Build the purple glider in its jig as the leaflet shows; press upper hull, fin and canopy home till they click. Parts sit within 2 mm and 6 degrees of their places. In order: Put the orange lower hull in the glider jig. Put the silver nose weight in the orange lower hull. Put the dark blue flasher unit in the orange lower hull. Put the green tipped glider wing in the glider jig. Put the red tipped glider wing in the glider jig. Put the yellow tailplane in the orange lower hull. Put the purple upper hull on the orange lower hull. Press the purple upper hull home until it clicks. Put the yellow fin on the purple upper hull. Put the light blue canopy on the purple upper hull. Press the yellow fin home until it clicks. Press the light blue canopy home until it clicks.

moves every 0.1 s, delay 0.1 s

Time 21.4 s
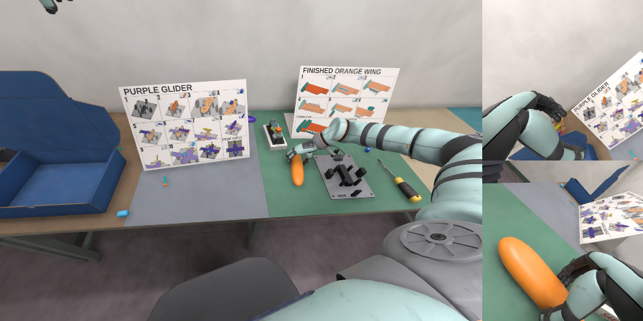C552 R561639359499600500401499510044t512506605i518565605m503561605e612559302 L440514327500600500534500406052t513492605i518428606m504428605e402493250 E481546

Rt501523496i500487497m500497498 Lm500496500
Rt501520497m500495498
Rt501521497i499486497m500492498
Rm500491498
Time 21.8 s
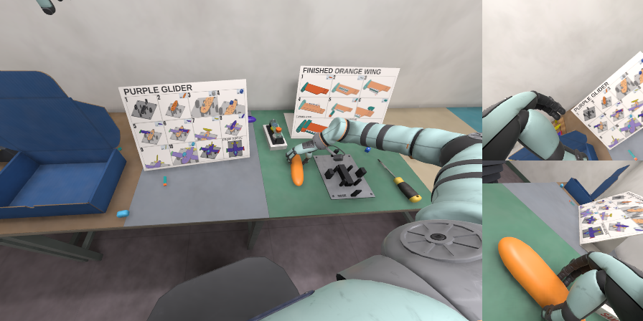C552 R561639359499600500401499510039t512511604i518563605m503562605e612559302 L439514327500600500534500406063t513498604i518423605m503423605e402493250 E481546

R500497498
R500490498i500486497
R500480499
R499470499
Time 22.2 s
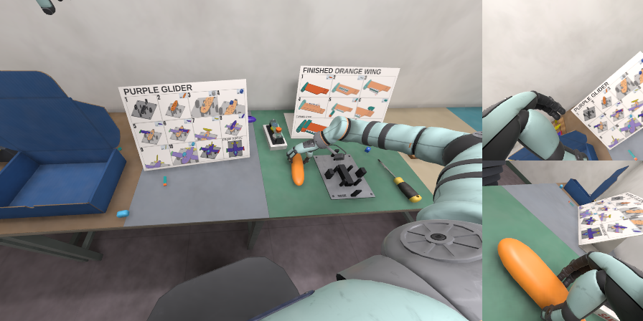C552 R561637359499600501401499510039t512510605i517562605m503561605e613558302 L440514327500600500534500406063t513499604i518423605m503423605e402493250 E481546

R499464498
R497463498497501503500
R495466497493503507500
R494475496489504509500
